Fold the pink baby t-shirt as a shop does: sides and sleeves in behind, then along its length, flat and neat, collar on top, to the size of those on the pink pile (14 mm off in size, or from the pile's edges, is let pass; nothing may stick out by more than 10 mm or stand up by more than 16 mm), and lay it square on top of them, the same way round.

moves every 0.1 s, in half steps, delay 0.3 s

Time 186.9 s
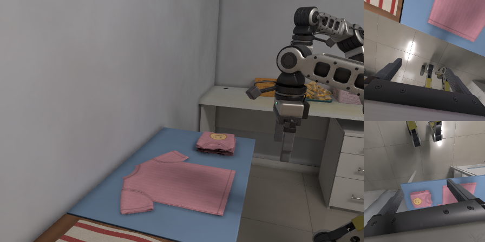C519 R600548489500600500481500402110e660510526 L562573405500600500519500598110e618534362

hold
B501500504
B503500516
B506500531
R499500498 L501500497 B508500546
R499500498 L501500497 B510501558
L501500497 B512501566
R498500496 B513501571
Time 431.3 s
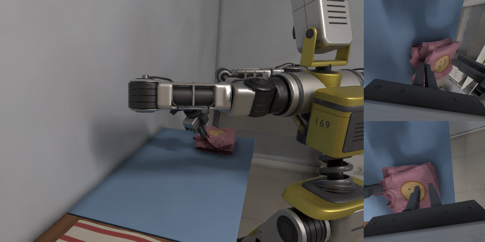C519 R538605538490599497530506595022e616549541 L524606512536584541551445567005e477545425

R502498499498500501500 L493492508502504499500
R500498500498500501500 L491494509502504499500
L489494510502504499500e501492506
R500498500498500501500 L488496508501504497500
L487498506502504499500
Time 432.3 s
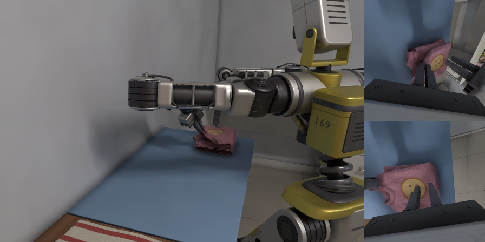C519 R538604539488599495529508595022e617549541 L521603515540581542553442562005e477544425

L498514496
L498512496
R500500500498500501500 L499510498
L501508497
L501506497
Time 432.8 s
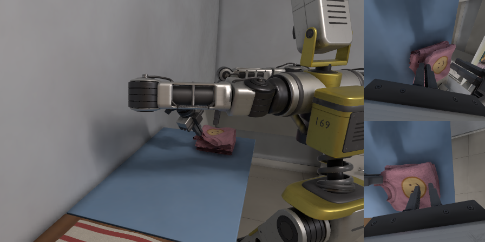C519 R539603539488599494529509595022e617549541 L520607515540581542553442562005e477545425

hold
L500502500
hold
hold
hold
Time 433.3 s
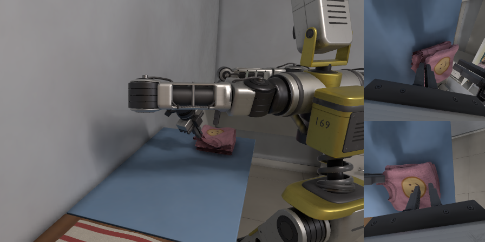C519 R539603539488599493529510595022e618550542 L520608514540581542553442562005e477545425

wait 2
R502500499 L499502498498500501510
R503500496
R505500491502500499500 L496502497496500502500
R505500487504500498500 L495504494493500504507
R508502485504500498500 L494504492491500504500
R509502482504500498500 L494504492492500506506
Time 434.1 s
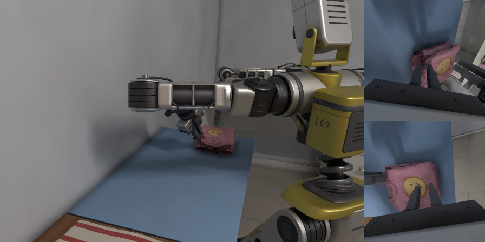C519 R539604538488599494528510595022e618549542 L520609514540582540553443563015e477545425

R509504482504500498500 L495506494494500505500
R509506482504500498503 L495506494493500504500
R508508485504500496500 L495504494
R508508485504500496500 L498500496496500502500
R507510488
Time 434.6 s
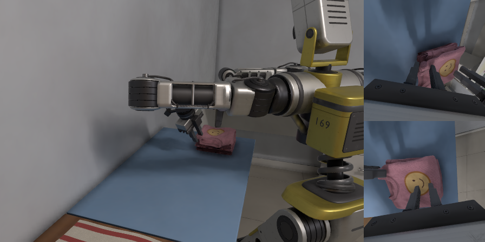C519 R541604533490599497528506596024e619549542 L518610512536587534555451567028e476544426

R508512489504500498500 L499498498498498501503
R507516492503500496500 L499496498498498501500
R505520493 L499492498
R504520496501500497500 L499490498498500501500
R503516496 L498488496496498502500
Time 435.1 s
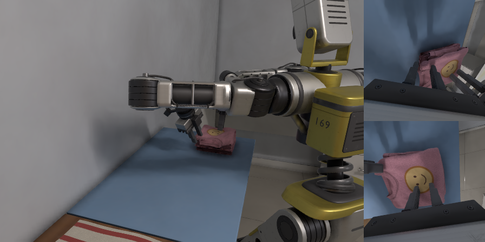C519 R543607530493600501529502596025e618549542 L518610511535588533555453569031e476544427

R501512497502500499500 L498488496496498502500
R502508499 L499488498496498502500
L499486498495498503500
R501502502 L499486498495496503500
R502502504 L500488500495496503500
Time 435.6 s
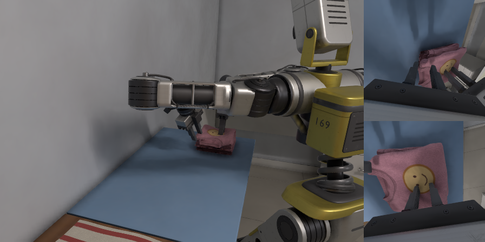C519 R544611529494600502529500596025e618551542 L517607510533589531555455570031e476543426

R501502506 L498490501492496502497
R502500508 L494492505489496501500
R502500508 L491494509487494502500
R502500508 L489494514485494501500e500476536
R502500508 L485494519483494502497e501476542
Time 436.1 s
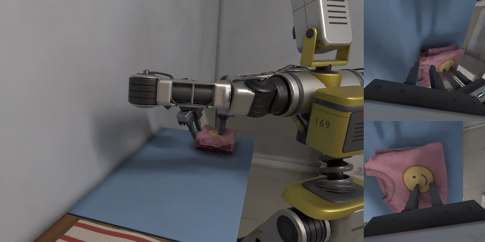C519 R544611530494600502529500596025e619551542 L517604511530592526553461575028e476542429

R504500509 L482494522483492502500
R504500507 L485496523485492501500
R501500506 L485496523485492501500
R501500506 L486498520486494503497
R503502505 L487500520487494502500
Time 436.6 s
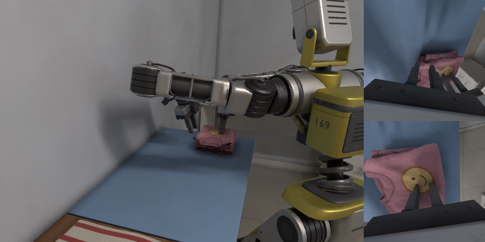C519 R545611532494600502529500596025e620551543 L513602515528595514549473583025e477537440

R502500504 L491502518491494500500
R501498502 L493506517491496500500
R500494500499500503500 L494508514491496500500
R502488499498500505500 L495508513494496501500
R503482501497500508500 L496508511496496500500
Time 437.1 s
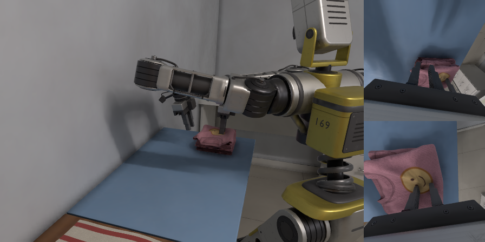C519 R545611533494600502529500596025e620551543 L510602521527596505544483588022e478535449

R501478502496500511500 L496508511496496500500
R500478500496500511500 L496510511496498500500
R502480499496500511500 L497508508496498500500
R502482499498500510500 L498506505496498500500
R503486501497500508500 L500504504
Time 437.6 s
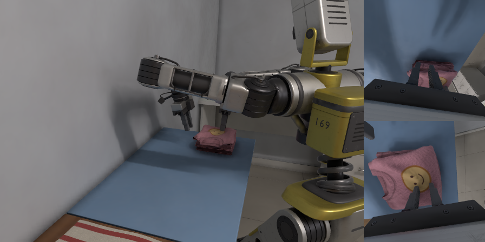C519 R546607533486599499529505596025e625550545 L509605524527596501541488590022e479535455

R500490500 L500504504
hold
hold
R500500500
hold
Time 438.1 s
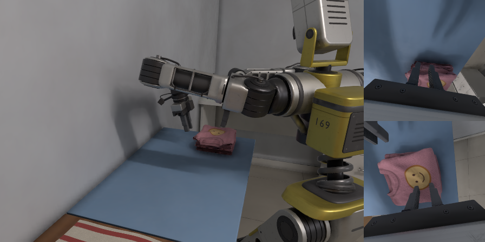C519 R546603533481598497528508596025e628550546 L509606525527596499540490591022e480535457

hold
L500508500497500499500
L503516501493500499500
L504528504490500498500
L504534504487500497500
L506532504487500497500
L509526500487500497500
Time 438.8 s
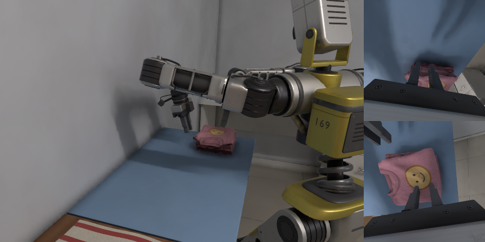C519 R546603533481598497528508596025e628550546 L509609525527596495540493591022e481537460

L509518500491498495500
L508512498e504498507
L506506499498498496500
L506502499
L504502498499498498500
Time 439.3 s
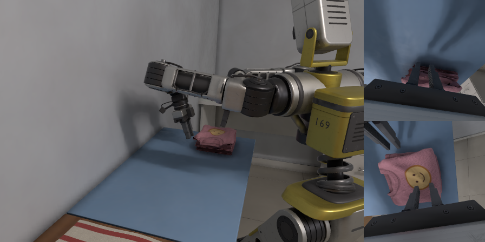C519 R546603533481598497528508596025e628550546 L511615526530594487539500592022e483539466

hold
L504500498500496500500
L506500499
L506500499500494500500
L508500498500494500500
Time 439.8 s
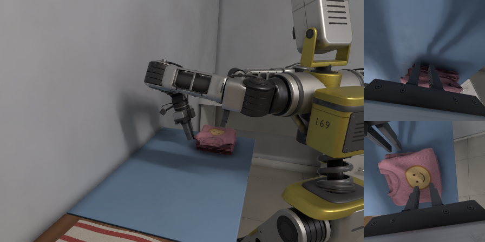C519 R546603533481598497528508596025e628550546 L512616525532594487538500593022e483539466

L510498497500492500500
L510498497500492500500
L509500496500492500500
L509500496500490500497
L510498497500490500496
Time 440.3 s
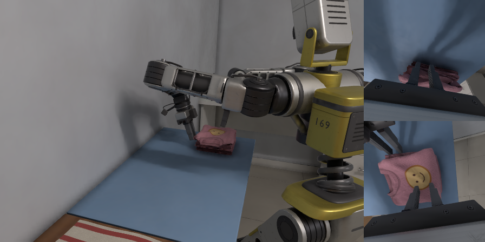C519 R546603533481598497528508596025e628550546 L514616525533594489532501595022e482539465

L512496496500490500500
L511496495500488500503
L509498496500488500500
L507498496500492500500
L507498496500494500500
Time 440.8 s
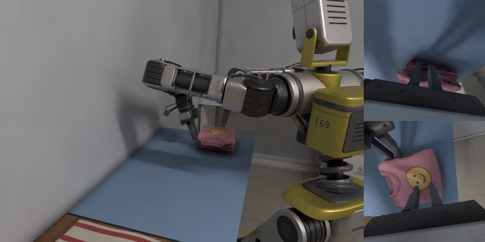C519 R546603533481598497528508596025e628550546 L517615524533594492523500597020e482538463

L507496496500494500500
L507496496
L506498499500498500500
hold
L502498499500498500500
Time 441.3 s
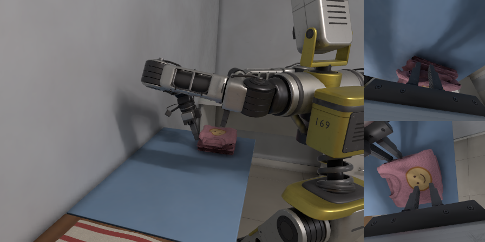C519 R546603533481598497528508596025e628550546 L519614522534594494517500599021e481537461

hold
hold
hold
L498500501500502500500
hold
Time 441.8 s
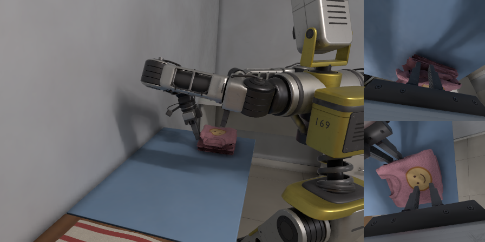C519 R546603533481598497528508596025e628550546 L520614522534594494515500599021e481537461

L496500502501502502500
L494500501501502502500
L492498502501504502500
L490498503
L490496503501502502500
L488496504500504500500
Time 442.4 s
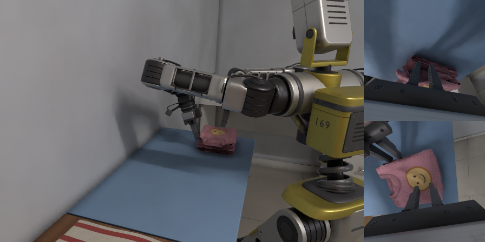C519 R546603533481598497528508596025e628550546 L519614523533594494517500598021e481537461

L486496503501506502500
L486496503499506503500
L484494503500508504500
L484494503502510504500
L484492503502508504500
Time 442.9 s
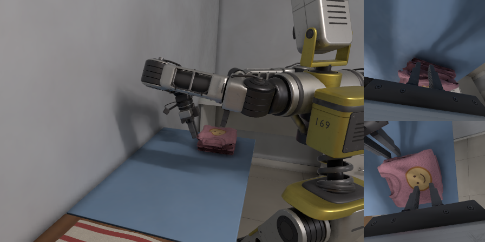C519 R546603533481598497528508596025e628550546 L515613523531595493521500598021e481537461

L485490505501506502500
L490486503500506504500
L494484501500506504500
L496482500502504504500
L496484502502502504500
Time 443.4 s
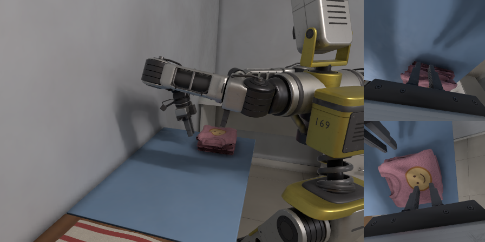C519 R546603533481598497528508596025e628550546 L511611524528596492528500596021e482536462

L498488501
L498492501501502502500
hold
hold
hold
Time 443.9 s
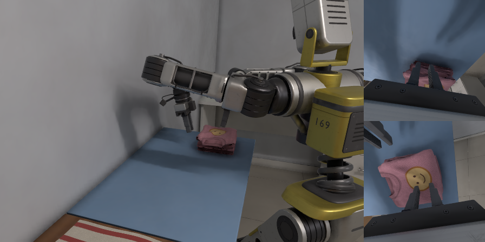C519 R546603533481598497528508596025e628550546 L510607525525597492531500595021e482534461

R502500499501500502500 L500498500
R504500496 L502498499500498500500
R509500491502500504500 L503494501
R513500489502498504503 L503492501499498498503
R513500487504498504500 L505490502499498498500
R514502484504498504500 L510490502499496498500
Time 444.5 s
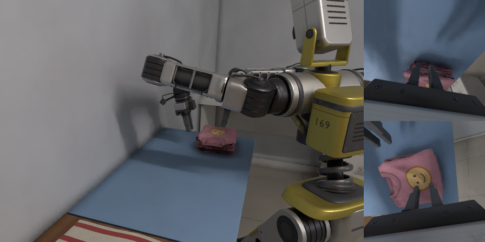C519 R547603533480598498528508596025e629550547 L510606525525597492531500595021e482534461

R516502483505498506500 L514490502499496498500
R519502484505498506500 L517494503499496498505e504488503
R518502482506498508500 L522498505498496496500
R514502482508498507503 L529500506498496496500
R510504484508498507500 L537502506499496494500
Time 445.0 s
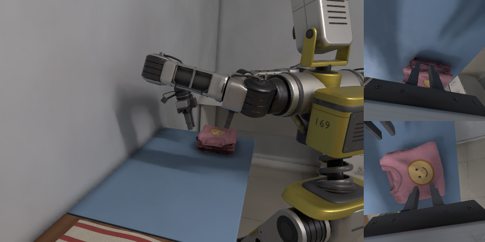C519 R551604529475597502526505596028e634550548 L513604525526596492528500596026e482533461

R507502488506498508500 L542502508499498494505
R504506489503498505500 L538504508499496494500
R502508490502498504500 L531506509
R500512491 L521510507499498498500
R499516494e495502498 L514512506
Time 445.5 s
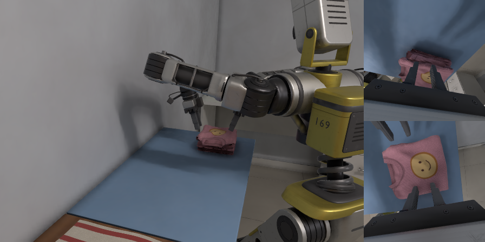C519 R554604524468595507524501597031e637550549 L522604527531595492525500597031e484533465

R500518496 L509518505
R498518496 L505522502
R500518496500500500497 L504522503
R499514498500500500508 L502518504
R499510498 L501514502
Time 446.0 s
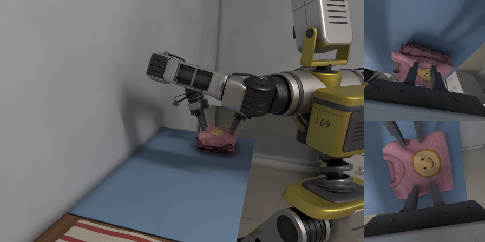C519 R554608523467594508523500597031e637551549 L526607528532594492523500597031e485534468

R500506500 L500508500
R500504500
R501502502 L500502500
L501502502
R500500504 L502500504
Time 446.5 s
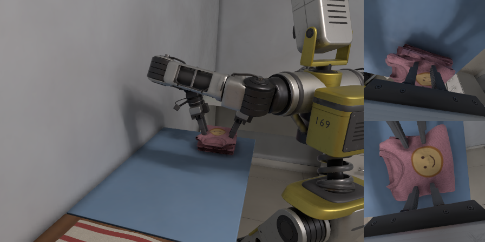C519 R554611522467594508523500597029e637553549 L527611529532594492523500597031e485536469

R501500506 L501500506
R502500508 L501500506
R502500508 L502500508
R502500508 L502500508
R500500509 L502500508
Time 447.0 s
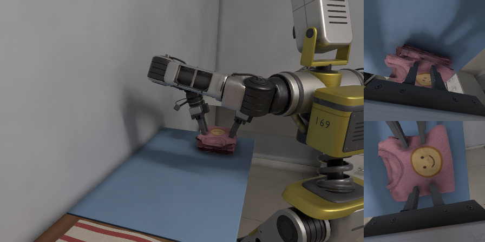C519 R554611523467594508523500597029e637553549 L527611530532594492523500597031e485536470

R500500509 L501500506
R501500506 L501500506
R501502506 L501502506
R501502506 L501502506
L501500506
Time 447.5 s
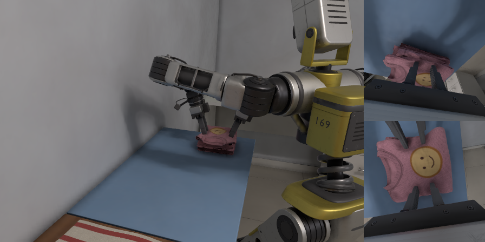C519 R554611525467594508523500597029e638553549 L527611531532594492523500597031e486536472

R502500504
L501500502
R501498502 L501498502
R500494500 L499496503
R500490500 L498490501
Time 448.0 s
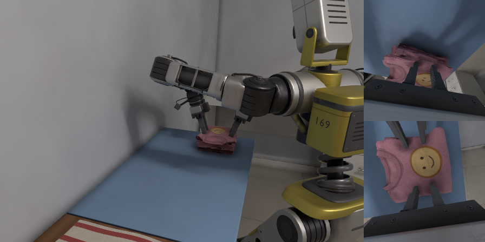C519 R554611526467594508523500597029e639553549 L527611533532594492524500597031e487536473

R500486500 L498486501
R500482500 L500482500
R500478500 L499480498
R501478497 L498478496
R500478496 L500476496
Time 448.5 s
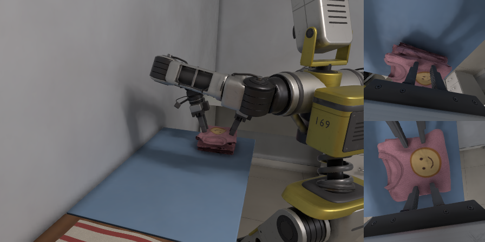C519 R554609526467594508523500597029e639551549 L527609533532594492523500597031e487535472

R498478492 L498478492
R496480488 L496480488e497488490
R496484488 L497484490e497488490
R498490492 L498490492e498492492
hold
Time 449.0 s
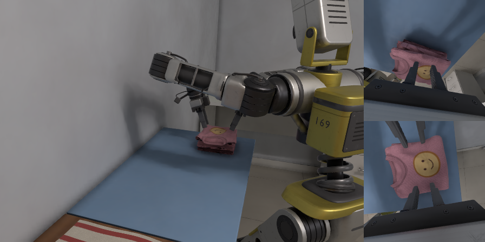C519 R554603525467594508523500597029e638548549 L527603532532594492523500597031e486532470

R499498498
hold
hold
R503502496499500498500 L497500499
R506502495501500497503 L491500500500500500497
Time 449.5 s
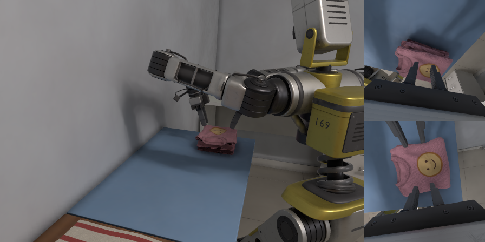C519 R554601524467594508523500597029e638548549 L527601530532594492523500597031e486531469

R510500488500500496500 L484500499501502502500
R513500485499500494504 L479500499
R515502481498500492500 L472502498502504504500
R517502480498500492500 L470502497500504504497
R519504480497500490500 L470504497501504506500
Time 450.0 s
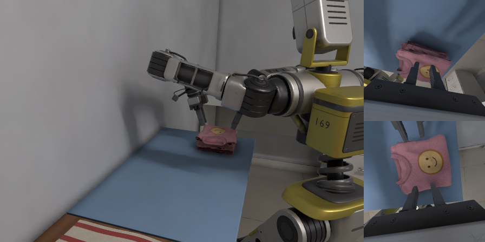C519 R556601521470595507523500597035e637547549 L524601530531595492524500597028e485532468

R521504479497500490505 L471504496501504506500
R518506478496500488500 L472506494502504504500
R517510480496500488500 L475510495502506504497
R514514482497500490500 L479516493
R513518485497500490504 L482518495499506503500
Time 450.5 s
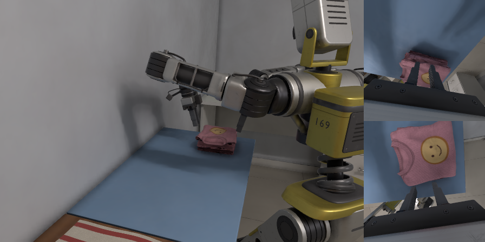C519 R561602516479598505523500597040e635547549 L516602529527596492528500596025e484532465

R509518487498500492500 L486518494
R508518489499500494500 L488516495501504502500
R505514493499500494500 L494512496
R503508496 L496508497
R502504499
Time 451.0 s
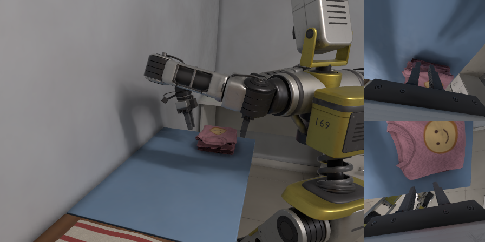C519 R564606512487599503523500597044e632548548 L511606528525597491532500595022e483534464

hold
hold
hold
R500504500 L499506498
R500508500 L498512496
R498516501 L498518492499502498500
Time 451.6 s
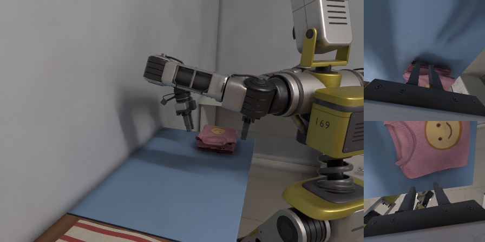C519 R564607511488599503523500597044e632549548 L511607527524597491533500595022e483535464

R498520501500500500497e497502499 L499522489499502498503e498502496
R497518499 L502522490499500498500
R496514500 L505518493
R494512501 L508516494
R492508502 L509512496
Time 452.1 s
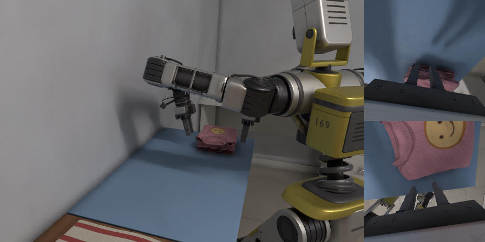C519 R564611512488599503523500597041e631549547 L511612525525596491533500594025e482536464

R492504502 L508506498
R494502501 L506502499
R496502502
R496500502 L502500499
L504500500499498498500
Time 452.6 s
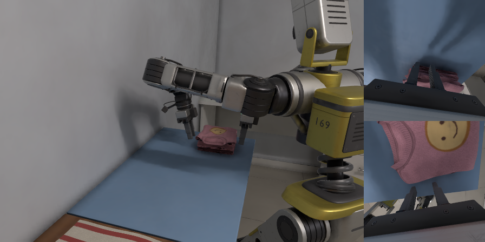C519 R562613512488599503524500597041e630551547 L513615524526596491533500594025e482537464

R496500500 L506500499499496498500
L505500497500494500500
R495500503 L505500497
R495500503 L508500498500494500500
R492500502 L508500498500494500500
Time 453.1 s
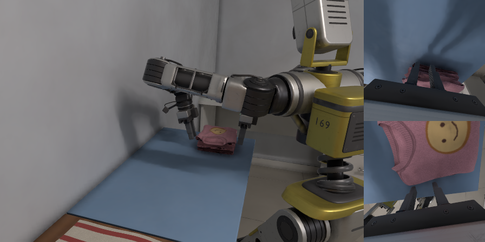C519 R561613512488599503523500597041e629551547 L514615524526596491531500595025e482537463

R494502501 L510498497500494500500
R492502502 L510498497500494500500
R492502502500502500500 L510500497500494500500
R492502502 L509500496500494500500
R494502501 L507498496500494500500
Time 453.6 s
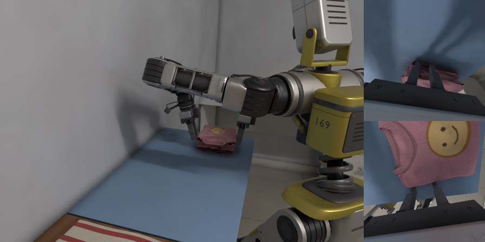C519 R559614513488599503523500597041e628551546 L516614523527596493526500597025e482536463

R494502501 L508498498500494500500
R494502501500502500500 L508498498
R495502503 L508498498500496500500
R496502502 L505498497
R496502500 L504498498500498500500
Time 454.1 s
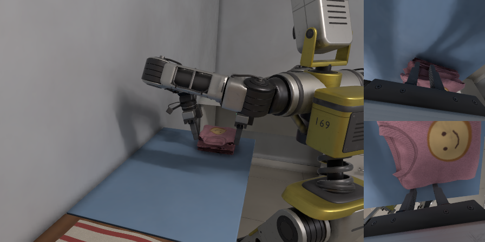C519 R557614513489599503525500597041e627551546 L518614523527596494521500598025e482536462

L504500498500498500500
hold
R498500501 L500500500
hold
R498502501500502500500 L494498501500502500500
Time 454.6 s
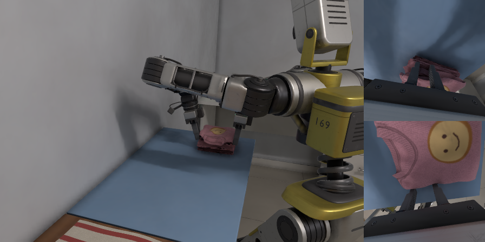C519 R557614513489599503525500597041e626552545 L519614522527596495519500598025e482536462

R498502501 L492498502500504500500
L488498504500506500500
R496502502 L487498504500506500500
L484498503500506500500
L482498504500506500500
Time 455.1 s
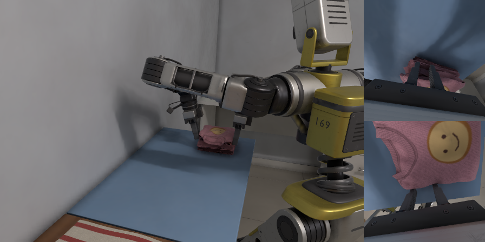C519 R556614513489599503526500597041e626552545 L518613522527596494521500598025e482536462

L480498505500506500500
L483496506500506500500
L487498504500506500500
R502502499 L490498503
R505502497 L495498503500502500500
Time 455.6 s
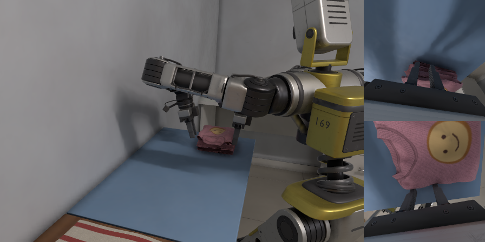C519 R556614513489599503526500597041e626552545 L513613524526596493527500596025e482536462

R510502497500498500500 L496496502
R514502497 L498494501
R516502497500498500500 L498490501500502500500
R521498497500498500500 L499488503501502502500
R524494495 L497488504501502502500
